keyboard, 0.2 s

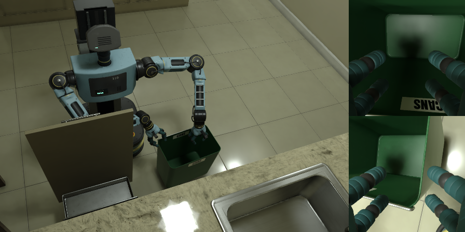R 92 1530 989, 52 84 -14, -77 39 -51, 43, tips 19 -30 131, 19 30 131, -19 30 131, -19 -30 131. L 328 1521 1013, 12 99 -8, -89 8 -45, 45, tips 19 31 131, 19 -30 131, -19 -29 131, -19 30 130. Camera 1911, 9 79 61, 99 -12 0

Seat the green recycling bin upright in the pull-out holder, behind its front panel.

R> d8 s19 q1 L> d43 f1 w18 k1 l1 x1
